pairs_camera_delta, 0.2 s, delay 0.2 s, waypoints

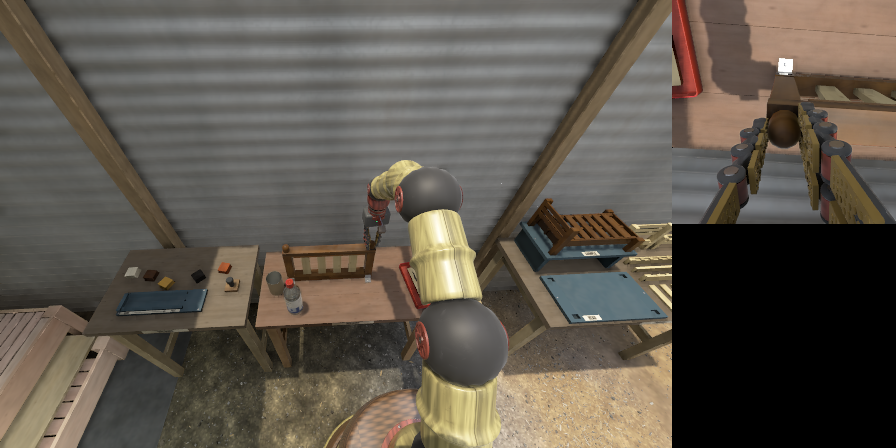R 145 73 1088, 0 68 73, -99 12 -11, 26. Camera 1082, 0 -68 -73

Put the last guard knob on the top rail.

position x=+0 y=-1 z=+1 rotation rx=+0.3 ry=+35.7 rz=+39.1 grip=-10
